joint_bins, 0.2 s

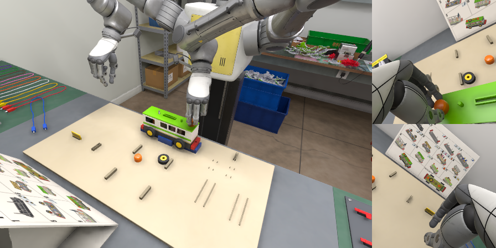R joints 117 88 -112 136 -113 58 -101, 470 -263 184, 0 0 -100, 100 0 0, 3, tips 16 37 134, 17 65 135, 7 47 80, -11 44 71. L joints 113 40 -101 128 -107 85 -46, 450 84 136, -1 4 -100, -92 -39 -1, 12, tips 16 -35 134, 26 -66 136, 6 -61 134, -11 -47 60. Torso joints 650. Base. Camera 943 293 505, -73 -34 -59, -47 88 6

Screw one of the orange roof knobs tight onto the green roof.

128 128 128 128 128 128 128 7 128 128 128 128 128 128 128 128 128 128 128 128 128 153 124 147 92 85 61 1 128 128 128 128 128 128 128 128 128 128 128 128 128 128 128 128
